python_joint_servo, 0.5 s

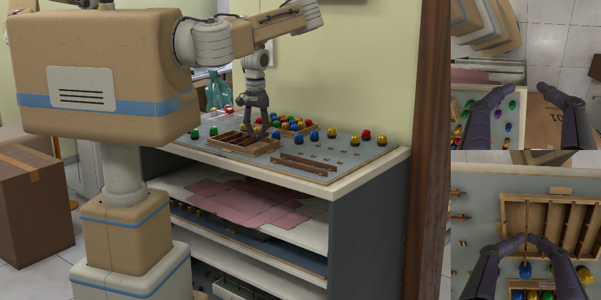R joints 102 33 -113 108 -71 4 94, 371 -245 54, 0 0 -100, 34 94 0, 0, tips 0 -7 146, 0 7 146. L joints 129 39 -115 127 -73 24 71, 316 260 185, -1 0 -100, 26 97 0, 35, tips 0 26 147, 0 -25 146. Torso joints 552. Base. Camera -1097 -814 550, 86 40 -32, 40 -91 -4
right.servo_j([1.774, 0.569, -1.972, 1.877, -1.236, 0.067, 1.633])
right.gripper.move(0.000)
right.move_thumb(0.000, -0.007, 0.146)
right.move_index(0.000, 0.007, 0.146)
left.servo_j([2.260, 0.675, -2.001, 2.219, -1.269, 0.423, 1.237])
left.gripper.move(0.035)
left.move_thumb(0.000, 0.026, 0.147)
left.move_index(0.000, -0.025, 0.146)
torso.move(0.552)
base.move(0.000, 0.000, 0.000)

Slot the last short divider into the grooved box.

right.servo_j([1.757, 0.602, -1.973, 1.884, -1.207, 0.048, 1.608])
right.move_thumb(0.000, 0.004, 0.141)
right.move_index(0.000, -0.007, 0.139)
left.move_index(0.000, -0.025, 0.147)
